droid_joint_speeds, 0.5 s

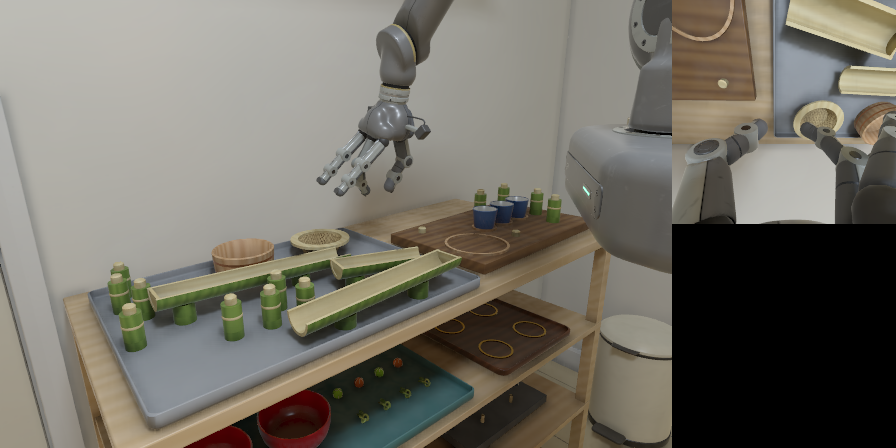R joints 66 36 24 107 -26 33 -97, 478 -406 158, 20 -8 -98, 56 82 5, 44, tips 0 -35 176, 30 125 157, 0 33 178, -30 125 157. Torso joints 844. Base. Camera 240 514 355, 33 -90 -29, -94 -33 -4

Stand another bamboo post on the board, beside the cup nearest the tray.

[-0.56, -0.05, -0.12, 0.04, -0.05, -0.05, 0.54, 0.71, 0.000, 0.000, 0.000, 0.000, 0.000, 0.000, 0.000, 0.000, 0.000, 0.000, 0.000, 0.000, 0.000, 0.000, 0.000, 0.000]
